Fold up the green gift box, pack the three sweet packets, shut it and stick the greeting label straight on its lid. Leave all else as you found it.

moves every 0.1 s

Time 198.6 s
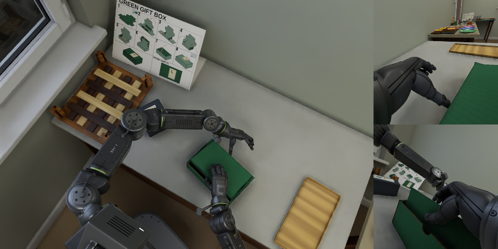C568 R524803323473570566524439575037t516514605i517562606m503565605r490576603l477560591e559796207 L557813350524580445404511475079t512506604i518415605m503414605r489414603l477416588e453765357

Rt497500500r500501500
Rm500499500
Lt501502499
Rr500501500
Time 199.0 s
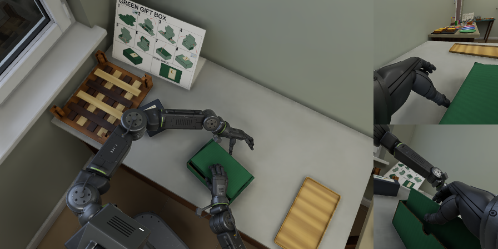C568 R524803323473570566524439575037t515513605i517562606m503564605r490577603l477560591e559796207 L557813350524580445404511475079t512506604i518415605m503414605r489414603l477416588e453765357

hold
R500499500499500501500t498501500i501500500
R500497499495500505500t499500500i501500500 Lt501502500
R500494498490499510500t500499500i500501500m500501500l500501500
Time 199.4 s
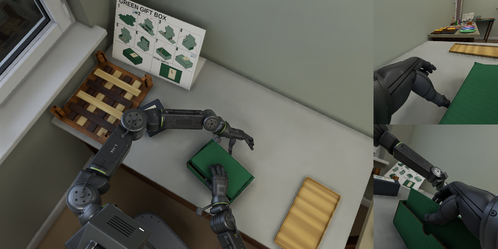C568 R524802322471571564525442577039t516512605i518562606m503565605r490577603l477560591e559796208 L557813350524580445404511475079t512506604i518415605m503414605r489414603l477416588e453765357

R499495496486499514500t500499500i499502500m500502500r500501500l500502500 Lt502503499
R496499494484499516500t499498500i499503500m500502500r500502500l500503500
R494505492483500517500t499498500i500503500m500502500r500503500l500503500
R492509491484500516500t499494500i500508500m500505500r500507500l499509500 Lt500501500
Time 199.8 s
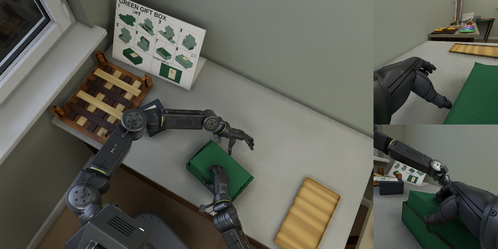C568 R523802321459575552533459585044t516510605i517565606m503568605r490579603l478563591e564789210 L557813349523580445404511475080t514508603i518415605m503414605r489414603l477416588e453765357

R493512492487500513500t498490500i500513500m500512500r500507500l499516499 Lt499499501
R494514494491500509500t498492500m500510500r500507500l499515498 Lt499498501
R495515495l500510497e501499499
R496514496497500503500t499499499r500502499l500505497e500501498
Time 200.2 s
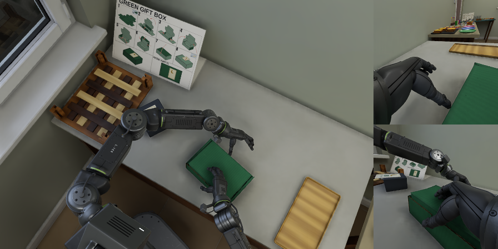C568 R521807318450575543537473589065t514501605i517578606m504579605r490588603l477580590e564788210 L557813349524580445404511475080t513507604i518415605m503414605r489414603l477416588e453765357

R497512497i501500500
R498509498t499500500m500499500l499503498
Rm500498500r499498500
hold
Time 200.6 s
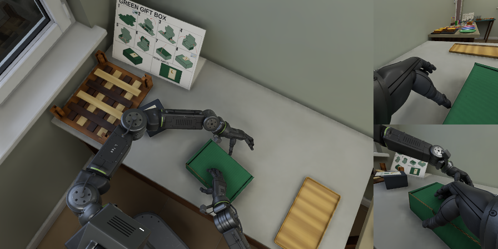C568 R521810317450575542537475589064t513501605i518578606m503578605r490590601l478581589e564789209 L557813350524580445404511475080t513507604i518415605m503414605r489414603l477416588e453765357

Rr499497501l498502499
Rr498496501l498501499
Rr498496502
Rl498501500
R499498499500500500500r498495502 L497494504
R498495499l498500500 L495486512499501501500m500501500l500501501
R497486497r498495501 L491474524499499500500t500494500i500505500m500507500r500505500l500505503
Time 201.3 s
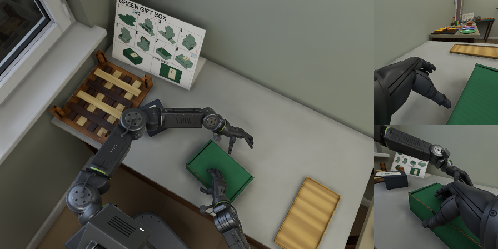C568 R520809317450575542537474589064t513501605i518578606m503578605r489587603l476581589e564788209 L557811352523580445404510475079t513507604i518415606m503415605r489414603l477416588e452765357

R497474493t500499500i500501500r499496501l500501500 L489464536499496497500t500489500i500511500m500512500r500510500l500510504
R506471494498496497500t500505500i500496500m500494500r501496500l501496502 L486460548500491494500t500489500i500511500m500513501r500511500l500510503
R519476498496491492500t500511500i500490500m500488500r501492499l502491503 L484464556500486492500t500490499i500510499m500512500r500510499l500511501e477489509
R532484504495486487500m500488500r501490499l501488502 L482472561501482492500t500489500i500510500m500512500r500511500l499510500
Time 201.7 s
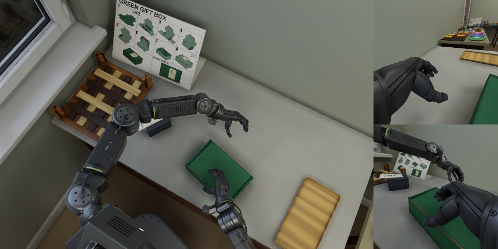C568 R522802316451578539533475591054t513505605i518573606m504572606r489581603l477576591e567782209 L553800365531578446407515467054t513494605i518428606m503429606r489426602l478429593e447761360

R540487507494484485500t500510500i500491500r500490499l500488500 L479481564502479492500t500487500i500511500m500512500r500512500
R543488508494484484500t500508500i500496500m500495500r500488500 L476488564503477493500t500488500i500512500m500511500r500512500l499508499
R544487508494483483500t500502500i500495500r500488500l500498499 L473492563504477493500t500490500i500505500m500505500r500505500l500503499
R543488508494483483500t500503500i500496500m500498500r500495500l500499500 L474495556505479494500t500497500i500506500m500504500r500506500l500504500
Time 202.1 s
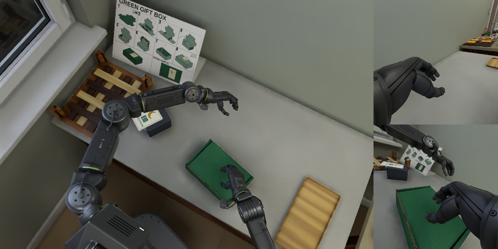C568 R536799318459588526512477597036t513515605i518565606m504563606r489567602l477565591e572769212 L547795386549576458419523446026t513480605i518440605m503442605r489439602l477440592e438759363

R542488508494483483500t500503499i500495499m500498499r500496500 L477497545505482495500t500497500e482496504
R542489508494483483500t500511498i499493499m500496499 L483499531504488496500t500494498i500505499m500504499e490496503
R541489507494482483500t500501500i499500500m500499500 L490499516502493498500t500498500i500501500m500501500e494497501
R541489507494482484500i500502500m500501500
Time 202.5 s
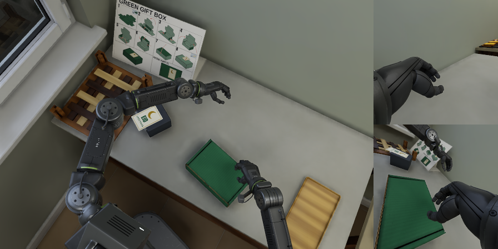C568 R552795321475596511486485598027t513521604i517560605m504560605r489563602l477564592e572764219 L541795399559575471430530435019t513476604i518444605m503445605r489443602l477442592e433758364

R541489507493482484500 Lt500502501
R541490507493483483500m500501500
R541490507493483483500t500499500
R537491506494485484500
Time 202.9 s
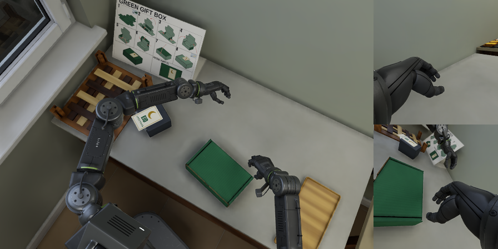C568 R567792323491600500466497594031t513518605i518562605m504562605r489563602l477564592e572760228 L541795399559575471430529435021t513477605i518444606m503444605r489443602l477442592e432758364

R530493504496488487500t500499500
R520495502497492491500
hold
hold
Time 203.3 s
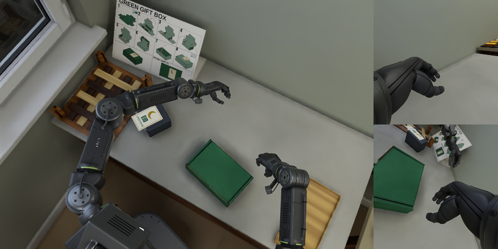C568 R573791324501600497457503590032t513517605i518562605m504562605r489563602l477564592e571757234 L541795399559575471430529435021t513477605i518444606m503444605r489443602l477442592e432758364

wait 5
L500499498
hold
hold
hold
B499499501
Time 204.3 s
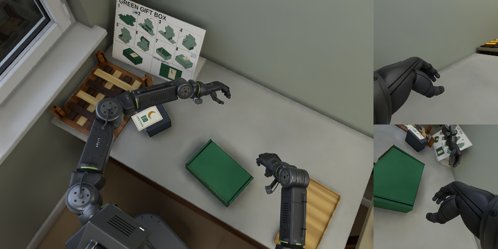C568 R574791324501600496457504590032t513517605i518562605m504562605r489563602l477564592e571757234 L541795399559575471430529435021t513477605i518444606m503444605r489443602l477442592e432758364

B496492507
B490480518
B483467530
R501498495 B478456539
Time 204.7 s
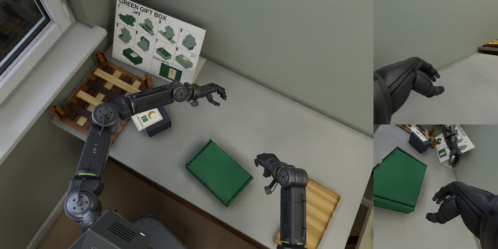C568 R572791323502600496453504588032t513517605i518562605m504562605r489563602l477564592e574757232 L535796396560575473434529431021t513477605i518444606m503444605r489443602l477442592e429757355

B475449544
B474445547
B474446547
B476451544
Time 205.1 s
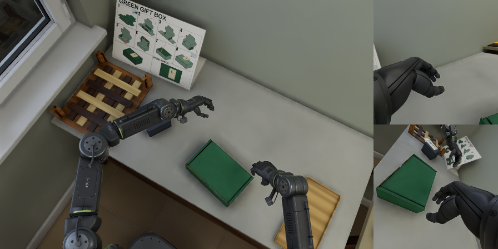C568 R568791315502600497441504581032t513517605i518562605m504562605r489563602l477564592e582757226 L522795382563575482443530423021t513477605i518444606m503444605r489443602l477442592e422758328

B480460536
B486471526
B492485514
hold
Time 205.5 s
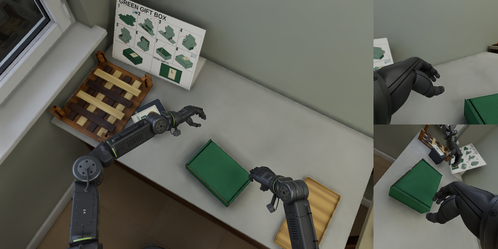C568 R567791311502600497435503576032t513517605i518562605m504562605r489563602l477564592e587757224 L516794374564576488450530419021t513477605i518444606m503444605r489443602l477442592e420758312

hold
hold
hold
hold
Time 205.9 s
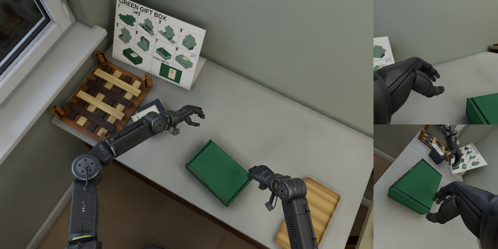C568 R566791312502600497435504576032t513517605i518562605m504562605r489563602l477564592e587757223 L515795375565575487450529418021t513477605i518444606m503444605r489443602l477442592e420758312

hold
hold
hold
L492502505502497499500
